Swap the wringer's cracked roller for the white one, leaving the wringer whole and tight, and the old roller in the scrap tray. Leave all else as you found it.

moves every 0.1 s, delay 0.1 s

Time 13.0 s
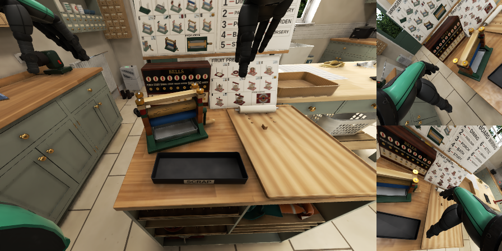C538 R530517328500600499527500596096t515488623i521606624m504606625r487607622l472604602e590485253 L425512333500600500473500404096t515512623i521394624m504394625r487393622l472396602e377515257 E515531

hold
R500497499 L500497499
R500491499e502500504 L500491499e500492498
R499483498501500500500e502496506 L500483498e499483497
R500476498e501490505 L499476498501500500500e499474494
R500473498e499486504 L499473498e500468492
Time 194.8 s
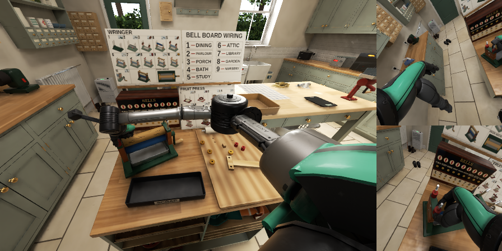C535 R427593350469595499496500600006t515531624i516560626m506544569r490540562l479540555e529543328 L377514277500600500549500413096t515512623i521394624m504394625r487393622l472396602e397495176 E471535

Rm500500497r500500497l500500498
hold
R500495499t502513496m500500497r500501497l500501498
R500486499
R500479499m500500497
R500476499
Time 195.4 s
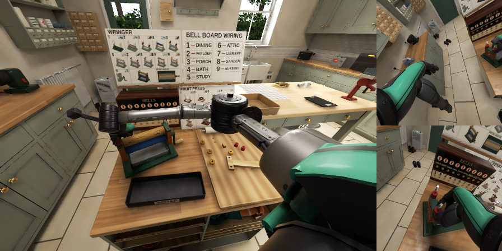C535 R427590350469595499496500600006t515531624i516560626m506544565r490541557l479541552e529541328 L378514277500600500549500413096t515512623i521394624m504394625r487393622l472396602e397495176 E471535

R500477499i502484494m500501498r499501499l500501499
R500477499
R500477499
R501475500t503512497r500502499
R503477501
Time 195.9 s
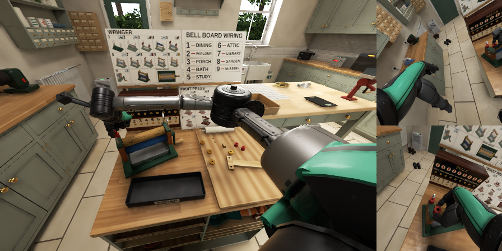C535 R427578350469595499496500600007t515531624i516560626m506545563r490541556l478542551e529536329 L377514277500600500549500413096t515512623i521394624m504394625r487393622l472396602e397495176 E471535

R508484504500501500500
R516491509500503500500
R524497514500504500500
R533499519500505500500
R541500524500506500500
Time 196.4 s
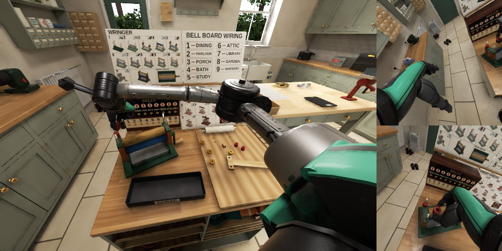C535 R435572354469595500500500600007t516530624i516559625m506545563r490543556l478542551e537534331 L377514277500600500549500413096t515512623i521394624m504394625r487393622l472396602e397495176 E471535

R546500526500507500500
R547500527500508499500
R547500527500508499500
R547499527500508500500
R547500527500508500500
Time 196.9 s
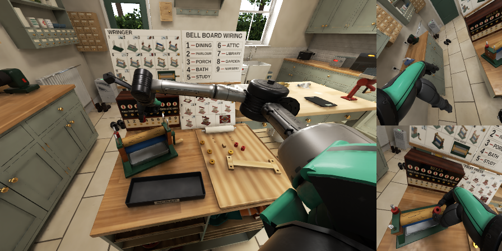C535 R459572368469595505514499599007t516530624i516559625m506545563r490543556l478542551e557535331 L377514277500600500549500413096t515512623i521394624m504394625r487393622l472396602e397496176 E471535

R547500527500508500500
R548501526500507500500
R548502525500507500500
R549506522500508499500
R549510519500508499500
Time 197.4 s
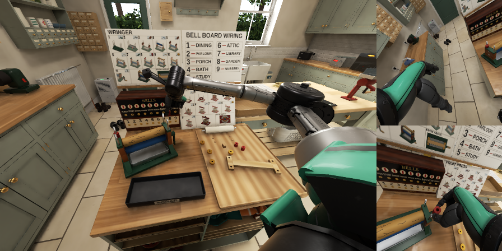C535 R484573382470595509528500596007t516530624i516559625m506545563r490543556l478542551e575536326 L377514277500600500549500413096t515512623i521394624m504394625r487393622l472396602e397495176 E471535

R549515515500508500500
R549519511500508500500
R549522508500508500500
R549524506500508500500
R548524505500508500500
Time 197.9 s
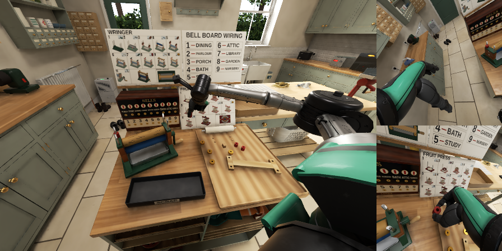C535 R510582389472595513541500591007t516530624i516559625m506545563r490543556l478542551e591538318 L377514277500600500549500413096t515512623i521394624m504394625r487393622l472396602e397495176 E471535

R547524505500508500500
R548524506500508499500
R548525506500508499500
R548525505500508500500
R548524505500507500500t501514496i501486495
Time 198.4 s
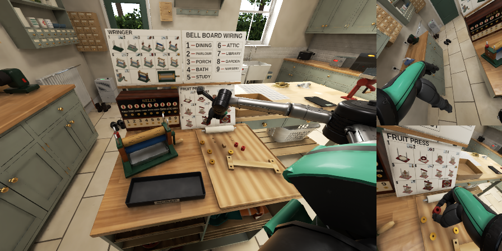C535 R536596392474595517554499584007t516530624i516559625m506545563r490543556l478542551e602539308 L377514277500600500549500413096t515512623i521394624m504394625r487393622l472396602e397495176 E471535

R548524505500507500500
R548525505500508500500
R548525506500508500500
R548524506500508500500
R548524505500508500500
